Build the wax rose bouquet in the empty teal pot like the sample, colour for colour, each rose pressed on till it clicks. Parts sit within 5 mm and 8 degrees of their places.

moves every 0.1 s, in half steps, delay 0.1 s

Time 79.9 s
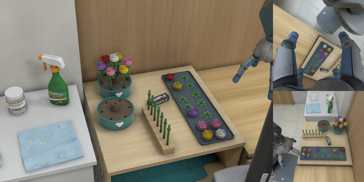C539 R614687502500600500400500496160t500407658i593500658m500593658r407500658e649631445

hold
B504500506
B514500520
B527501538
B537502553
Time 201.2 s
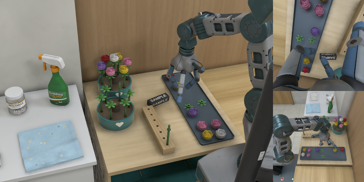C539 R555732548499600500402499520028t500477657i624500638m500523658r376500638e601634503

R586550523
R578552520500498500500
R557546515
R533538508
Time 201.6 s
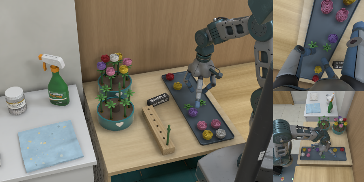C539 R571741553500600500402500518028t500477657i624500638m500523658r376500638e607635506

R515522503
hold
hold
hold
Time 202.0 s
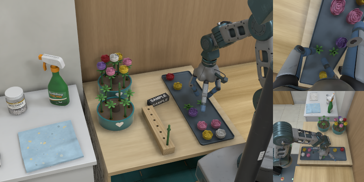C539 R578748555500600500402500517028t500477657i624500638m500523658r376500638e608636508

R499514502500498500500
R499530502500496500500
R500540500
R500538500
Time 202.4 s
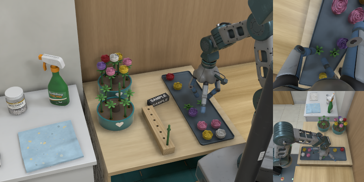C539 R578750555500600500401500516028t500477657i624500638m500523658r376500638e607637510

R500526500
R500516500
R500508500
R500504500
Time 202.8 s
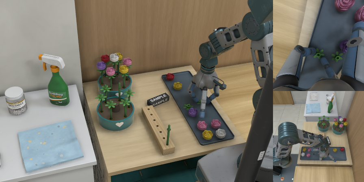C539 R578757555500600500401500516028t500477657i624500638m500523658r376500638e605639513

R500502500
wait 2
Rt500511500m500489500
Rt500503499i499500501m500495498r501500501
Rt500504498i495500504m500492497r507500506
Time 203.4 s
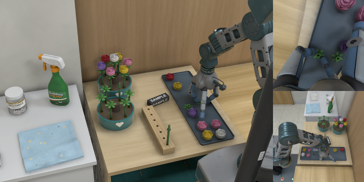C539 R578757555500600500401500516018t500482658i624500638m500519658r376500638e605640513

Rt500504498i493500506m500493497
Ri493500506r507500506
Ri493500505r507500505
Ri493500505r507500505
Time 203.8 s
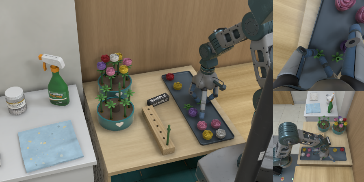C539 R578757555500600500401500516013t500483657i617500644m500516657r383500644e605640513

hold
Ri494500504r506500504
R500490500
R500470500
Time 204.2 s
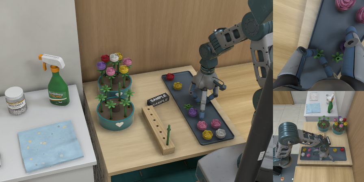C539 R578757555500600500401500516013t500484657i610500649m500516657r390500649e605640513

R485450497500496500500m500496498
R457440495500488500500r499500500
R432438492498478499500m500495498
R419438491498470499500
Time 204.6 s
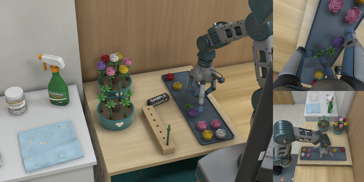C539 R572746554500600500400500510013t500484657i608500650m500516657r391500650e606637509

R416442488500466500500r496500497
R416446488500464500500r495500496e473502493
R417450489500464500500
R421452492500464500500
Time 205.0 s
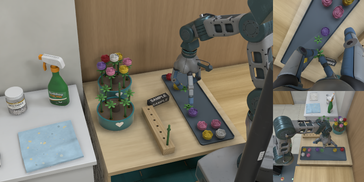C539 R554734552500600500401500484013t500484657i608500650m500516657r387500648e600636506

R421454492500462500500
R422456490500462500500
R424458491500464500500
R424460491500464500500
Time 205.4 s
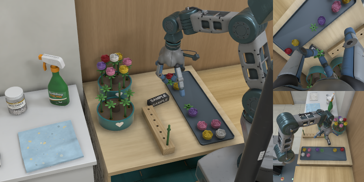C539 R537724550500600500409500458013t500484657i608500650m500516657r386500647e591637506

R422464490500464500500
R419464490499464502500
R416466488499464502500
R413468489500464500500
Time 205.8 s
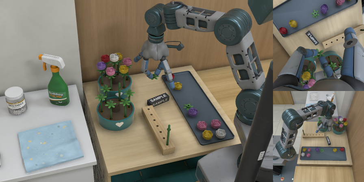C539 R520716547500600499424500435013t500484657i608500650m500516657r386500647e580639507

R409472488502464501500
R403478489502464501500
R404496487500464500500
R407520487500466500500
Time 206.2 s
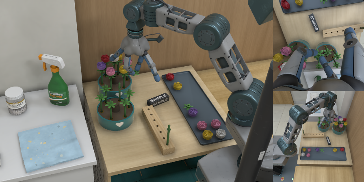C539 R500710545500600500445500417013t500484657i608500650m500516657r386500647e564645508

R428538492502476501500
R461546497502490501500
R487536498
R498518499
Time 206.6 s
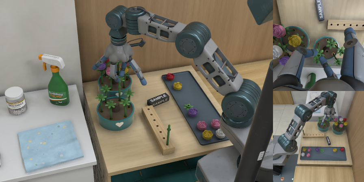C539 R487717543501600500458500409013t500484657i608500650m500516657r386500647e550653508

hold
hold
hold
R500502500
R501506498
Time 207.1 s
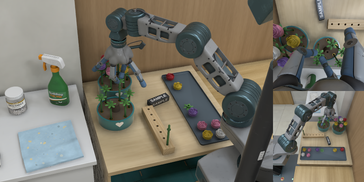C539 R487719543500600500457500410013t500484657i608500650m500516657r386500647e550653508

R501508498
R500510500
R500512500
R502512501
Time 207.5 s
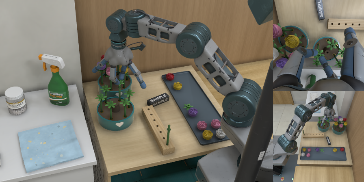C539 R487721543500600500457500410013t500484657i608500650m500516657r386500647e550653508

R502510501
R500510500
R500512500
R501512498
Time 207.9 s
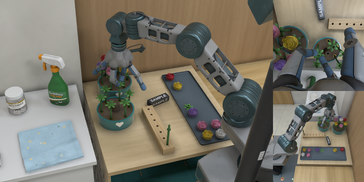C539 R487723543500600500457500410013t500484657i608500650m500516657r386500647e550654508

R503512499
R500510500
R499510502
R500506500
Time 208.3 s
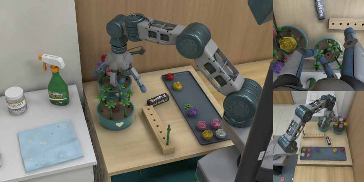C539 R487726543500600500457500410013t500484657i608500650m500516657r386500647e551654509

hold
hold
hold
Rt500502499i501500500m500496498r499500499
Rt500499500i507500495m500501499r495500496
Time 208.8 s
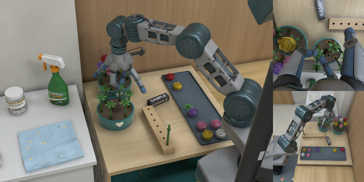C539 R487727543500600500457500410013t500484657i608500650m500516657r386500647e551654509

Rt500495500i513500491m500506500r494500495
Rt500493501i514500489m500508501r494500495
Rr494500495
Rr495500496
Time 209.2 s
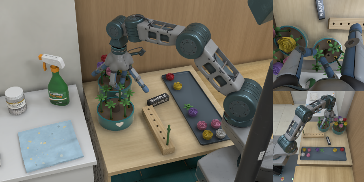C539 R487727543500600500457500410025t500478657i621500641m500521657r380500642e551654509

R500500500
hold
hold
hold
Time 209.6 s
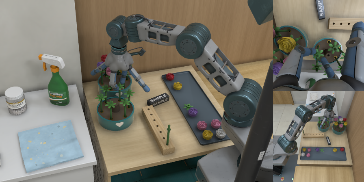C539 R487727543500600500457500410028t500477658i624500639m500524658r376500638e551654509

hold
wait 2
R500490500
R500478500
R500468500
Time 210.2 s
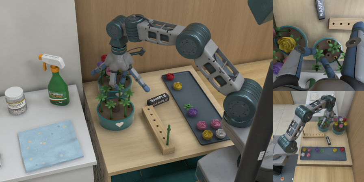C539 R487726543500600500457500410028t500477658i624500638m500524658r376500638e551654509

R503462499
R517452500
R533446501
R537470499
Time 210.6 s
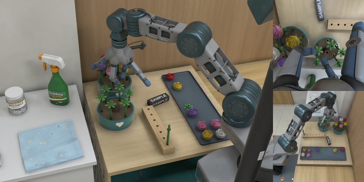C539 R489718543500600500457500410028t500477658i624500638m500524658r376500638e552652508

R530498499
R516508499
hold
hold
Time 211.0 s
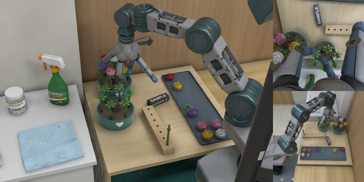C539 R495715543500600500457500410028t500477658i624500638m500524658r376500638e558648507

hold
Rt500497501i499500501m500503501r501500501
Rt500480506i492500507m500520506r508500507
Rt500458506i481500514m500545506r519500514
Rt500445500i474500516m500559500r526500516
